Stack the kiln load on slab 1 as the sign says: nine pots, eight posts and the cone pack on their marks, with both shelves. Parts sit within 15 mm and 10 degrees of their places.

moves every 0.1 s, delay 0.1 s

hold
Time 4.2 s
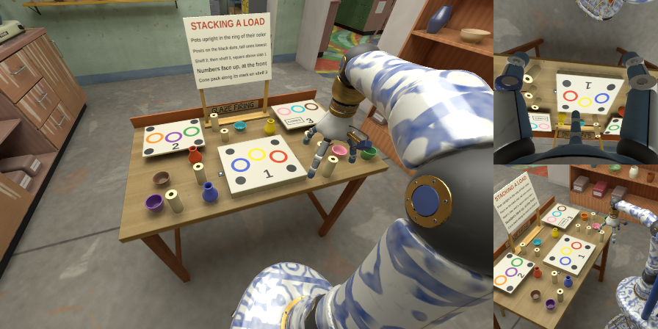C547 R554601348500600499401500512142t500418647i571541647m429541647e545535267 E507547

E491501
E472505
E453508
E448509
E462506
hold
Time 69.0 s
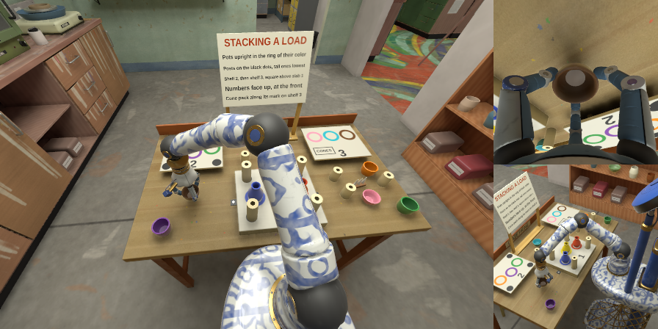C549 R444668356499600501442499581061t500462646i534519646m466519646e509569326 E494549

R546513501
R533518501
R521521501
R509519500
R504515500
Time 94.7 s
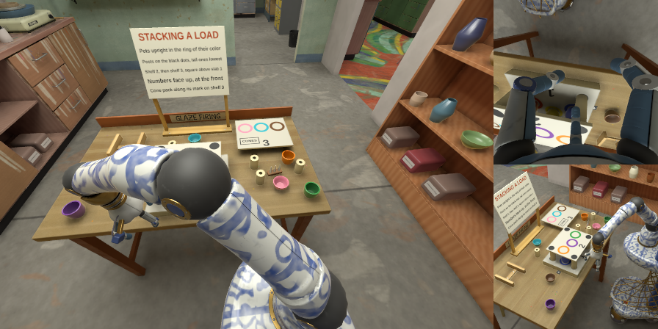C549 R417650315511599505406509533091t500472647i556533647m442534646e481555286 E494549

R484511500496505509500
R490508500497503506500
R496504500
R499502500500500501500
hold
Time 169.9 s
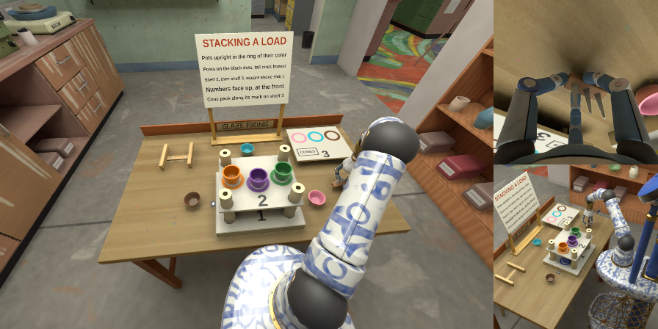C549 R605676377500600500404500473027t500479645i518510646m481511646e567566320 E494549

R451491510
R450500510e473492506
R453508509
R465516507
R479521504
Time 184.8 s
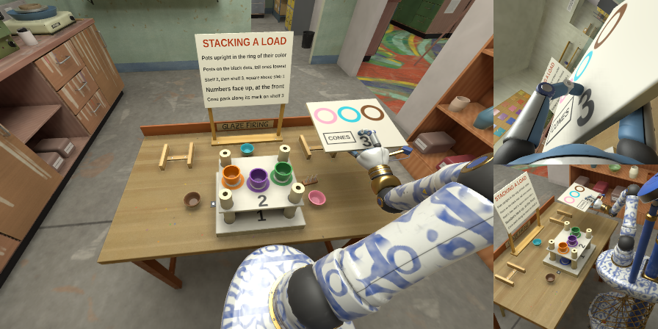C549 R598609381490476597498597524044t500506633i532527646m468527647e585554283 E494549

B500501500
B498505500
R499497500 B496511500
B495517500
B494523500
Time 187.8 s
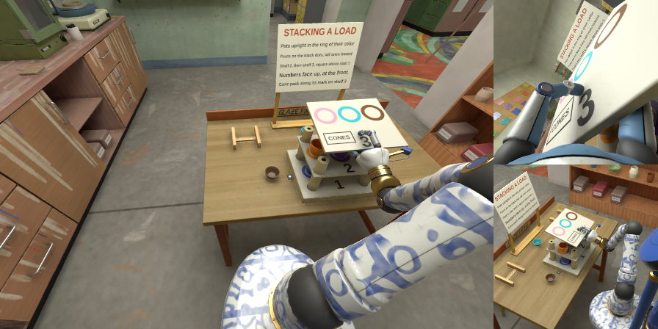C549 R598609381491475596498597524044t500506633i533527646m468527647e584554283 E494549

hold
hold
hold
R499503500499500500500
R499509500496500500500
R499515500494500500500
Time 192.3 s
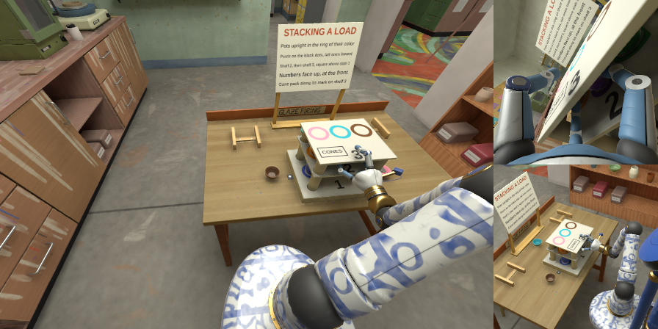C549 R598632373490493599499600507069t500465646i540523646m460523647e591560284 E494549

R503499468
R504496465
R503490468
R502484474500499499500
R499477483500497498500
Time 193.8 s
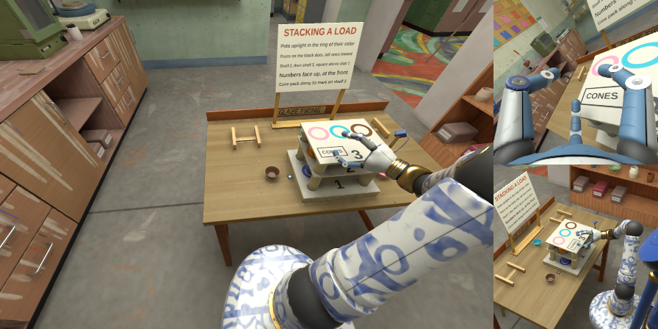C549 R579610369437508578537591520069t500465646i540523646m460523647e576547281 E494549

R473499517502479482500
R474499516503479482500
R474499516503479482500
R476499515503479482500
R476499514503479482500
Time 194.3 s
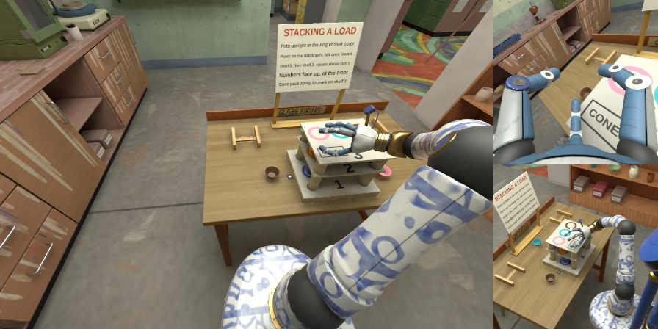C549 R564610377418529549552574542069t500465646i540523646m460523647e574549290 E494549

R477499514503479482500
R478498514503479482500
R479497514504479482500
R479496515505479482500
R479496515505480482500
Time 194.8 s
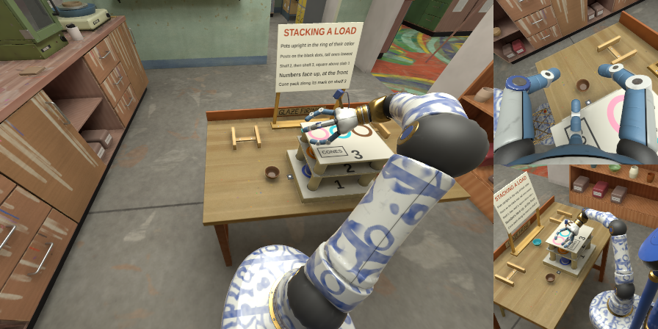C549 R552610384420557517550551570069t500465646i540523646m460523647e569553303 E494549

R480496516505480481500
R480495516505480481500
R480495517506480481500
R479495518506480481500
R479496519507481482500
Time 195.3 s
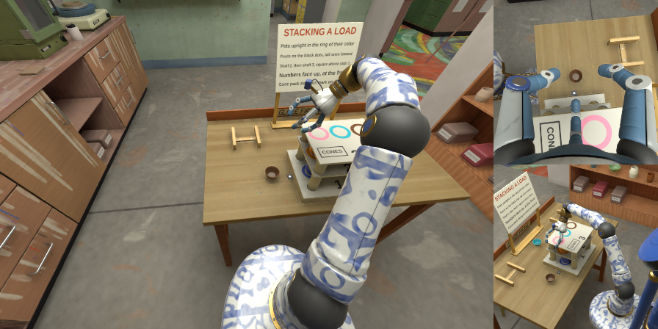C549 R543608392439579499536529589069t500465646i540523646m460523647e561556312 E494549

R477498520507481482500
R476500520508481481500
R474503520509481481500
R473507520509481481500
R472511519510483482500
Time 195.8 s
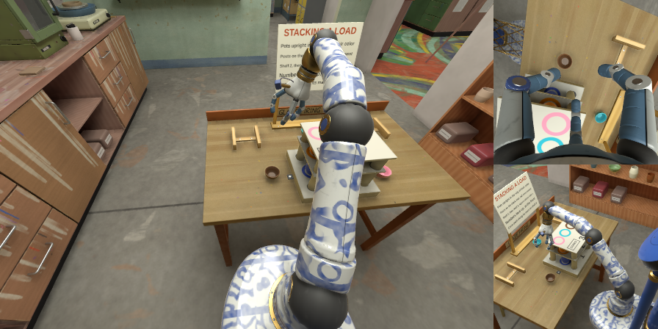C549 R530610403474596495505506600069t500465646i540523646m460523647e544563326 E494549

R472515518510484484500
R476515514508487486500
R480515512507490489500
R485513509505493492500
R490508505504495495500
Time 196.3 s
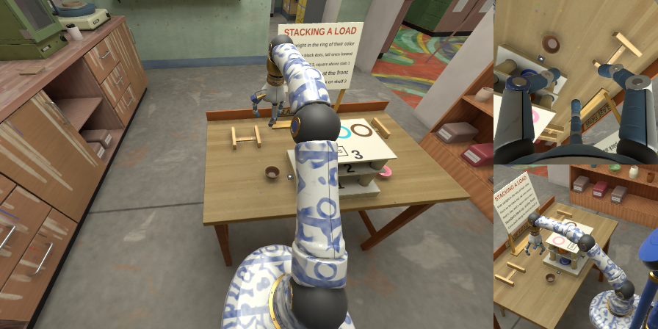C549 R520617410496600504484495599069t500465646i540523646m460523647e533564327 E494549

hold
R499501500
hold
R500500500
B500499500
B503493500
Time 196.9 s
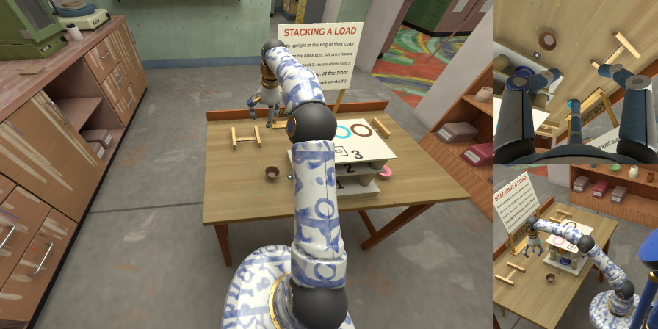C549 R518619411499600507481493598069t500465646i540523646m460523647e531563327 E494549

B507483500
B511471500
B514461500
B518453501
B521446501
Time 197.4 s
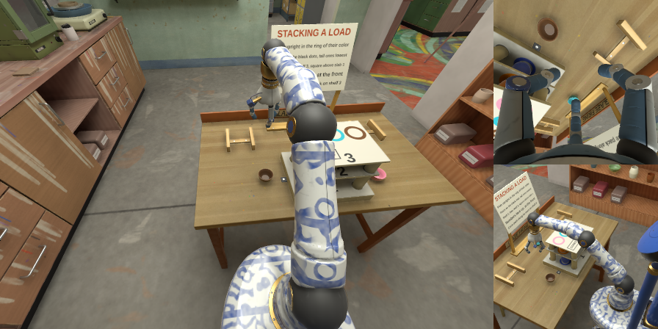C549 R518619411499600507481493598069t500465646i540523646m460523647e531563327 E494549

B523441500
B524437500
B524436500
B523437501
B522441501
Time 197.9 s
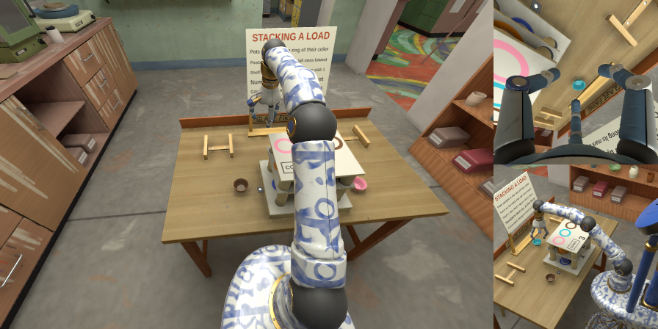C549 R518619411498600507481493598069t500465646i540523646m460523647e534563328 E494549

B521446501
B518453500
B515461500
B511472500
B507483500
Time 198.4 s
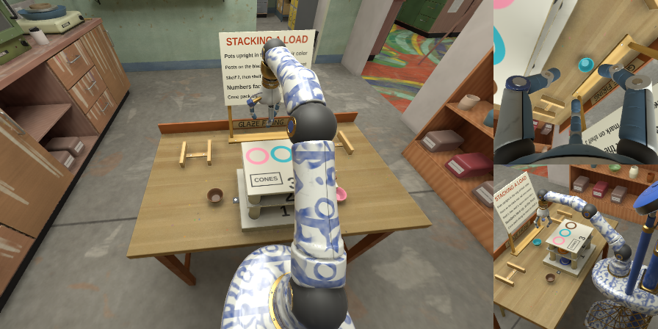C549 R518619411498600507481493598069t500465646i540523646m460523647e532563327 E494549

B502493500
hold
hold
hold
hold
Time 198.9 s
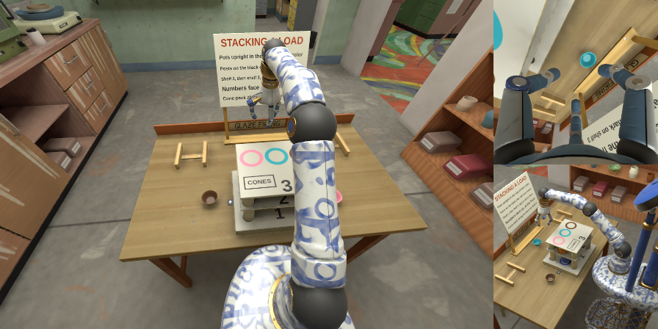C549 R518619411498600507481493598069t500465646i540523646m460523647e531563327 E494549

hold
R500501500t500496500i496498500m504498500
R500509503t500488500i501501500m499500500
R500518505t500483500i506504500m494503500
R500531509t500481500i512507500m488507500
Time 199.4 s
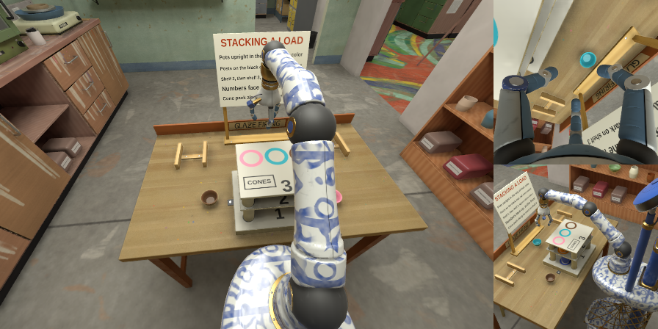C549 R518621412498600507481493598072t500458646i539523646m461523647e531564327 E494549

R500540512t500485500i512507500m487507500
R500548515m491505500
R500551515
R500553515t500498500
R500552515
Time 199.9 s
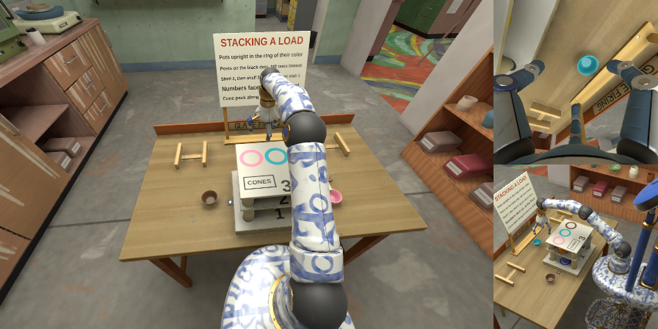C549 R518645419498600506481494598104t500440647i552530646m448530647e531573334 E494549

R500548515
R501543514501501500500
R501534510
R500524507
R500513504
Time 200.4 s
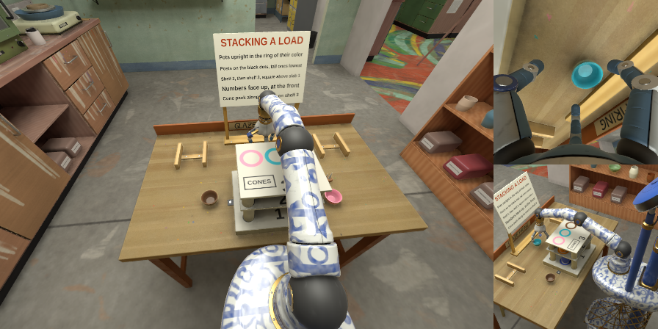C549 R518668425499600506482493598105t500439647i552530646m447530647e530591342 E494549

R500507502
R500503501
hold
hold
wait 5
R500504502503500500500
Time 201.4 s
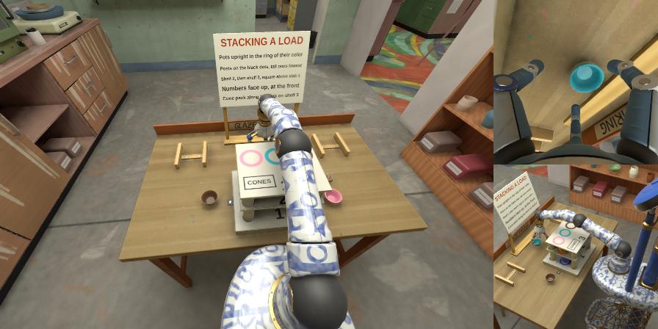C549 R518670426498600507482493598105t500439647i552530646m447530647e530592342 E494549

R500508503505500501500
R501512502505500501500
R501514501504500501500
R500516501
R499516501
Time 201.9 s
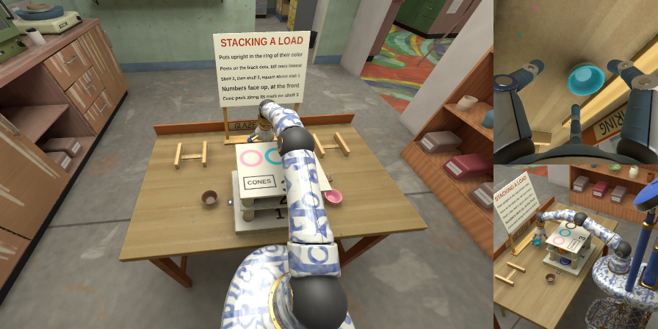C549 R518675427497599513482486597105t500439647i552530646m447530647e531589342 E494549

R499512500
R500507500
hold
hold
hold
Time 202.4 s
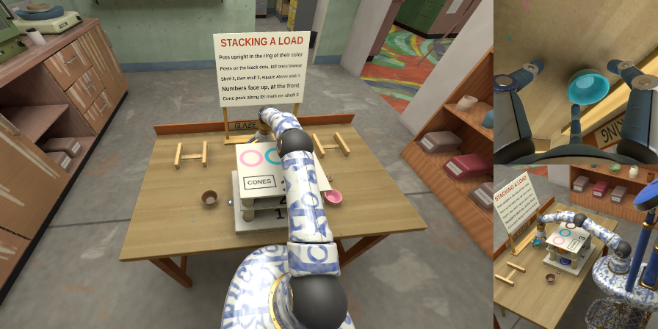C549 R518680428497599514482486597105t500439647i552530646m447530647e531592342 E494549

R500500499i484491500m517490500
hold
Ri484491500m517491500
Ri490494500m509495499
Ri488493499m512495499
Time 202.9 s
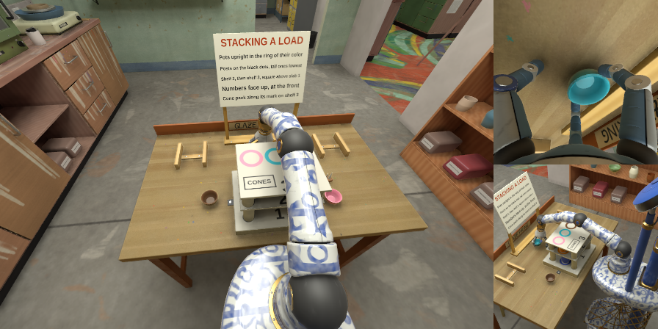C549 R518680427497599514482486597084t500439647i540522647m461521647e531592342 E494549

Ri487494499m514494498
Ri488496499m514495498
Ri488498499m513497498
R500500500
Ri487499499
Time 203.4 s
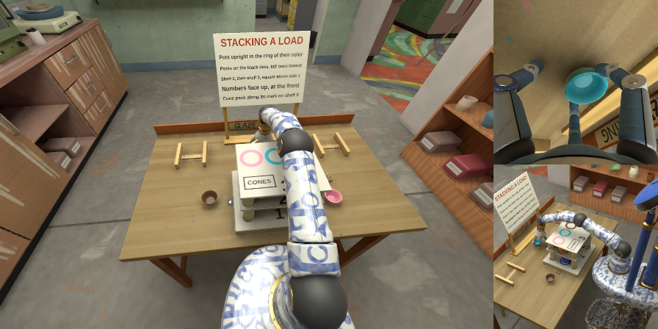C549 R518680427497599514482486597082t500439647i539519647m462518647e531592342 E494549

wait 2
R500491500
R500480500
R500466499
R500456498
R501450495
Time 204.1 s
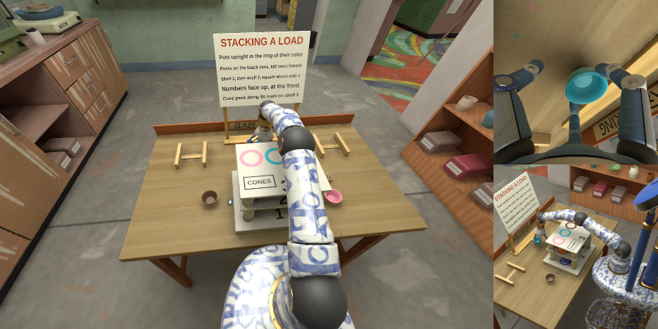C549 R518672427497599514482486597082t500439647i539519648m462518647e531588341 E494549

R501447493
R501446491
R502446488
R502447484
R503449480
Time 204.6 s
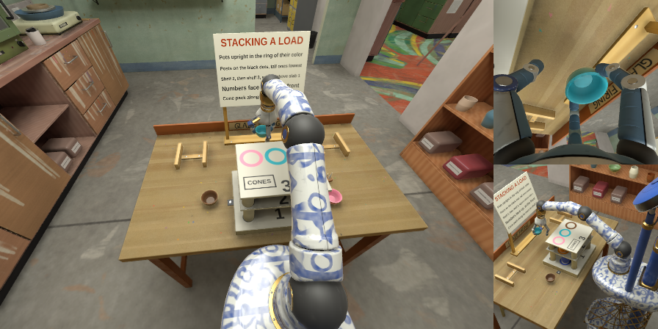C549 R519642423497599514482485597082t500439647i539519648m462518647e532571332 E494549

R504453475
R505456470
R505460463
R506466457
R507475453
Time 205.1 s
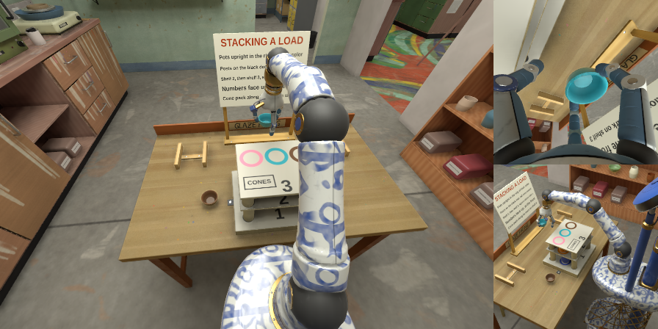C549 R521619407497599515482485597082t500439647i539519648m462518647e534552315 E494549

R508482450
R508490447
R508496445
R507503446
R507508450
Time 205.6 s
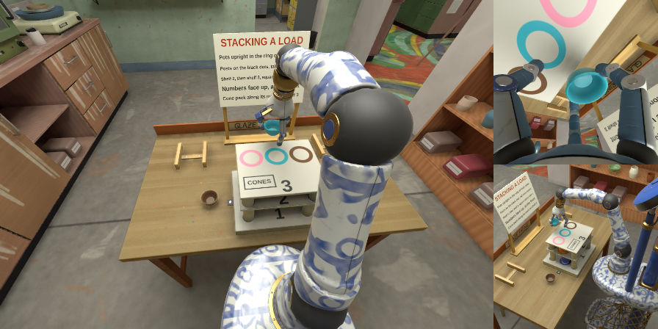C549 R524612383497599515482485597082t500439647i539519648m462518647e535539293 E494549

R506514460
R505518472
R502518486
R501516495
R500512499
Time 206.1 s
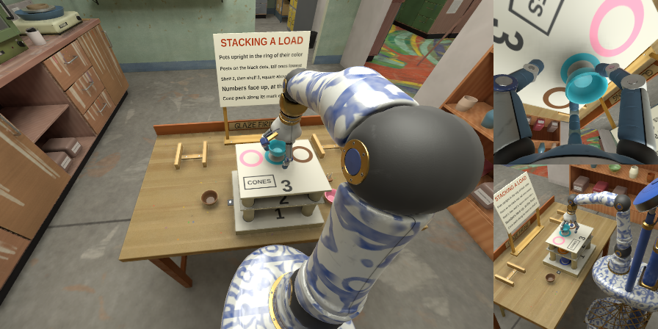C549 R527619365497599515482485597082t500439647i539519648m462518647e533534277 E494549

R500507500
hold
hold
R500500500
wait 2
R500501500
hold
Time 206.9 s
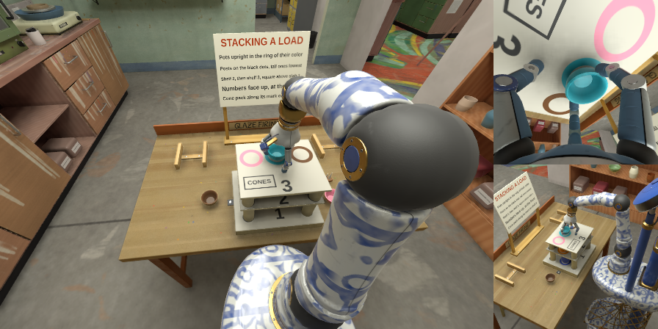C549 R527623364497599514482486597082t500439647i539519648m462518647e534535278 E494549

hold
hold
R500501500
R500502500
hold
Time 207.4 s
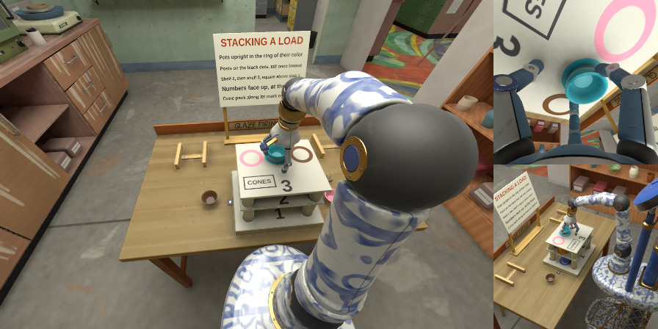C549 R527623364497599514482486597082t500439647i539520648m462518647e534535279 E494549

hold
Ri490498499m509498499
R500500500i497499500m503499500
Rt500499500i501500500m499500500
R500499500t500498500i501501500m499501500
Rt500497500i502502500m499502500
R501497500t500497500i502502500m498502500
R501490500t500495500i506504500m494505500
R503482499t500494500i512509499m488509499
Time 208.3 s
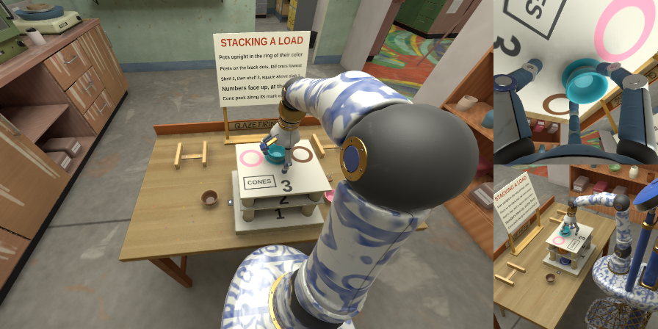C549 R527623364497599514482486597087t500436647i541521648m460519647e534535278 E494549

R514476498499498499500t500498500i510508499m489509499
R527475497498497499500t500502500m493507499
R540481497497497499500t500505500
R548489496497497499500t500505500
R552497496497496499500t500505500
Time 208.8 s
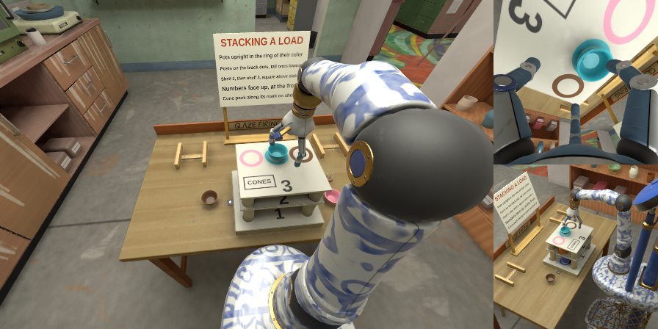C549 R540611363498599511478489597106t500435647i552529647m448529647e535534276 E494549

R553502495497496499500t500504500
R553506495497496499500
R551508495497497498500
R550512495497497498500
R549517495497496498500
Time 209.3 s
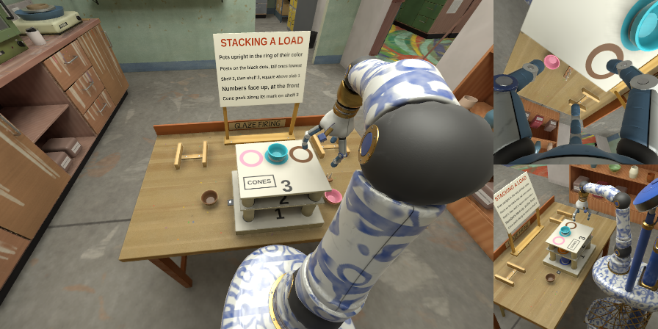C549 R567614360498600506471494596103t500440647i552529647m448529647e541536282 E494549

R546524496498496499500
R540532497498497499500e520508516
R532540497498498498500e520509516
R524545498498498498500
R514549499499498499500
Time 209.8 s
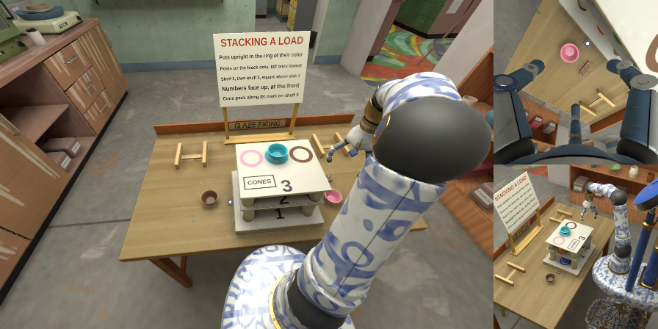C549 R588630358499600501465499594103t500440647i552529647m448529646e551541292 E494549

R506551500
R502552500
R500551500500500499500
R500548500
R500542500
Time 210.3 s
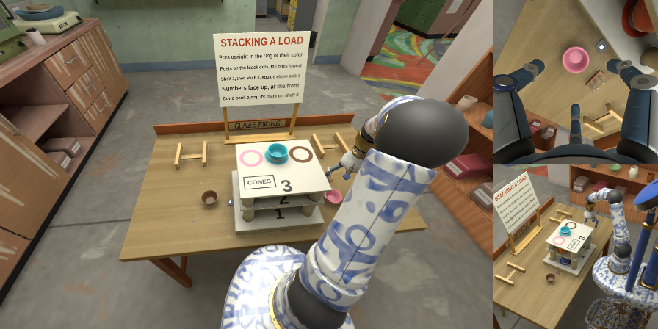C549 R591657358500600500464500593103t500440647i552529647m448529646e558547302 E494549

R500532500
R500522500
R500513500
R500507499
hold
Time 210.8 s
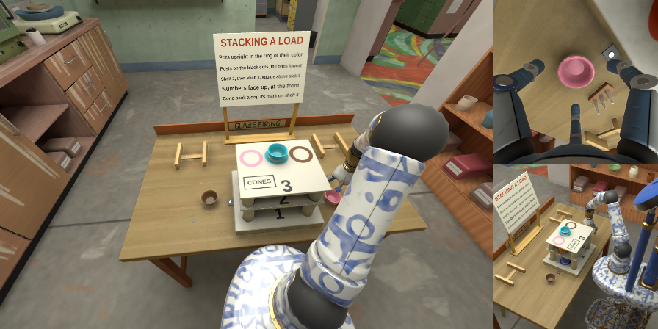C549 R591671358500600500464500593103t500440647i552529647m448529646e561552307 E494549

R500500500
hold
hold
R499508500t500502500i498500499m503499500
R499516501t500504500i496499499m505498500
R500520501t500504500i496498500
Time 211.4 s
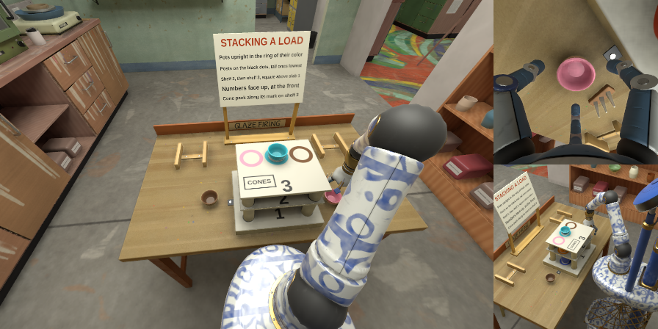C549 R591673358500600500464500593102t500441647i551529647m449529646e561552308 E494549

R501518500t500504500i496498500m504498500
R500513499
R500507500t500502500m501499500
R500503500t500499500i498498500m502498500
R500501500t500504500i492495500m508495500
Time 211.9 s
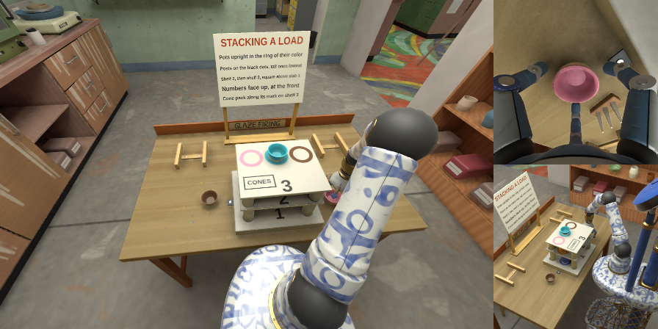C549 R591680358500600500464500593092t500445647i546527646m454527646e564556311 E494549

Rt500499500i499499500m501500500
Rt500501500i501501500m498501500
Rt500502500i498499500m502499500
Rt500508500i492495500m508495500
Rt500512500i490494500m510494500
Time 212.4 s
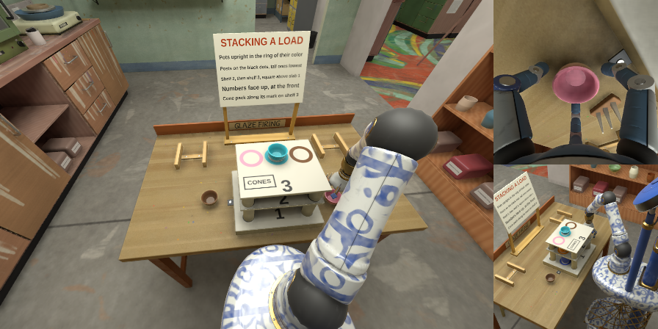C549 R591680358500600500464500593086t500447647i543525647m457525647e564556311 E494549

Rt500512500i490494500m510494500
Rt500512500i491495500m509495500
Rt500507500i496498500m504498500
Rt500501500i498500500m501500500
Rt500504499i492496498m508496498
Rt500509498i486492496m514492496
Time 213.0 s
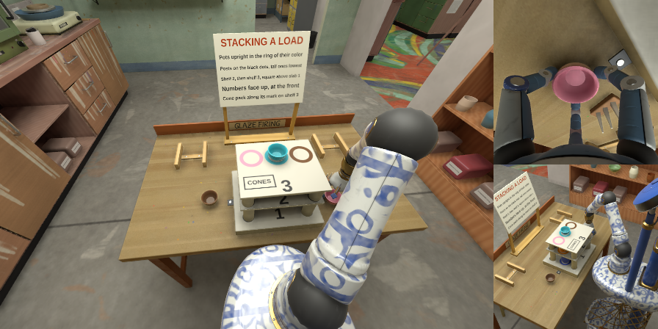C549 R591680358500600500464500593063t500460647i534520647m465520647e564556311 E494549

Rt500513496i483490494m518490494
R500498500
R500491500t500512497
R500481500
R499468500
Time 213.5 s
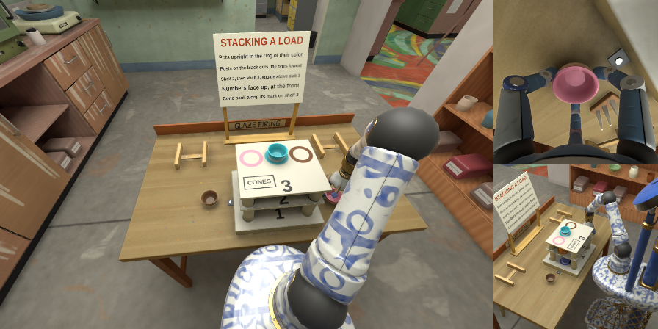C549 R591678358500600500464500593060t500462646i533518646m467519646e563555311 E494549

R498457500
R497450500
R496447500
R494446500
R492446501
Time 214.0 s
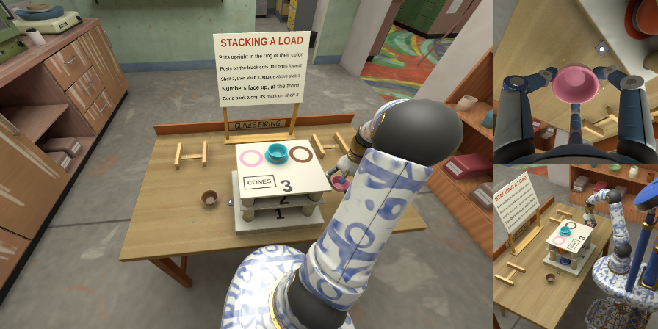C549 R589654358500600501464500593060t500461646i533518646m467519646e556546300 E494549

R489447501
R486448501
R481449502i483492495m517492495
R476452503
R469458503
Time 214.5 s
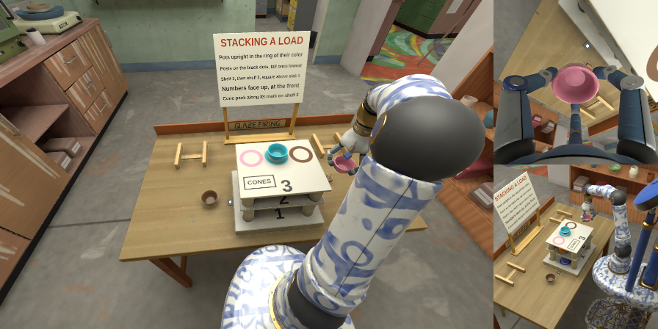C549 R582626359501600501464500593060t500461646i533519646m467519646e548539290 E494549

R462464504
R455473505
R450481505
R448487505
R447489506
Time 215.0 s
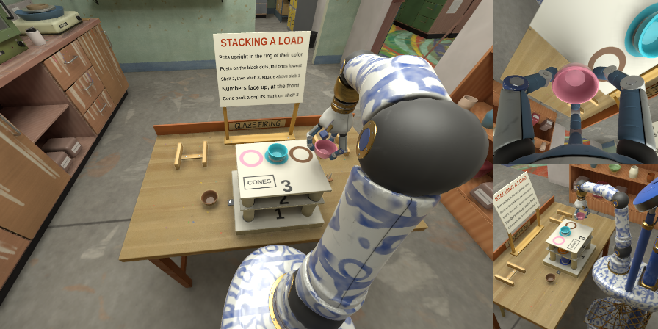C549 R559611361501600500464500593060t500462646i533519646m467519646e540536283 E494549

R447491506
R446493505
R446495505
R446497506
R447501506
